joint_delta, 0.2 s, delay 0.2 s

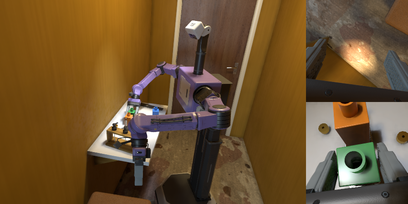R joints 73 76 81 116 100 36 -58, 461 -191 100, 26 66 -70, 93 -38 0, 63. L joints 137 74 39 86 42 103 -29, 501 610 256, 6 46 -89, -7 -88 -46, 94. Torso joints 813. Base. Camera 581 1222 879, -18 -89 -43, -98 17 5

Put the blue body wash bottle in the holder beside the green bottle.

R569542532517522672383504 L498499501498502499500500 B500500500
